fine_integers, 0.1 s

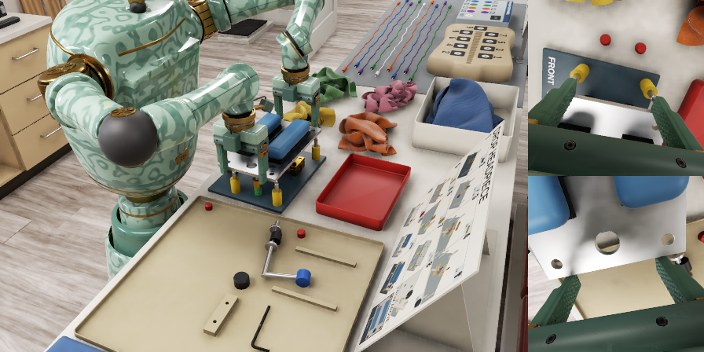R 409 -110 114, 0 -4 -100, 100 -6 0, 90. L 426 159 113, -1 6 -100, 100 -6 -2, 90. Base. Camera 881 -894 737, -39 72 -57, 90 44 -6
40886,-10996,11371,22709,21337,-450,9018,42622,15885,11278,-22521,-21173,-425,9013,0,0,0

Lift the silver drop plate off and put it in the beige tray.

40894,-12943,11880,22651,21629,-32,9010,42432,12237,11894,-22745,-21354,-126,8996,2,14,1
